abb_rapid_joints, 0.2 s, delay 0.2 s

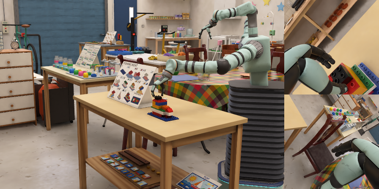R joints 29 147 2 126 137 -72 85, 372 -310 434, 0 0 -100, 91 -42 0, 81, tips 13 -10 103, 18 89 104, 3 90 105. L joints 51 61 -35 68 64 -82 82, 616 500 126, 2 -1 -100, -73 -68 -1, 47, tips 13 -9 104, 17 -69 105, 3 -69 105. Torso joints 249. Base. Camera 290 2505 563, 20 -96 -21, -98 -21 0
T_ROB_R: MoveAbsJ [28.5,146.8,2.3,125.9,136.7,-71.8,85.4], vmax, fine, tool0;
T_ROB_R: g_MoveTo 80.6;
T_ROB_R: Set_thumb [12.6,-10.4,103.3];
T_ROB_R: Set_index [17.8,89.0,104.3];
T_ROB_R: Set_middle [3.4,89.6,105.3];
T_ROB_L: MoveAbsJ [51.0,61.5,-35.2,67.7,64.0,-81.5,81.9], vmax, fine, tool0;
T_ROB_L: g_MoveTo 46.8;
T_ROB_L: Set_thumb [12.9,-9.4,104.2];
T_ROB_L: Set_index [17.4,-68.8,105.4];
T_ROB_L: Set_middle [3.4,-68.7,105.2];
Set_torso [248.5];
Set_base [0.0,0.0,0.0];

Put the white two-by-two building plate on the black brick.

T_ROB_R: MoveAbsJ [28.5,146.8,2.3,125.8,136.7,-71.8,85.4], vmax, fine, tool0;
T_ROB_R: Set_thumb [12.6,-10.3,103.3];
T_ROB_L: MoveAbsJ [52.9,63.6,-36.2,69.2,67.0,-83.8,82.8], vmax, fine, tool0;
T_ROB_L: g_MoveTo 46.1;
T_ROB_L: Set_thumb [13.3,-9.7,104.3];
T_ROB_L: Set_index [17.7,-68.6,105.4];
T_ROB_L: Set_middle [3.5,-68.6,105.3];
Set_base [0.1,-0.1,0.0];
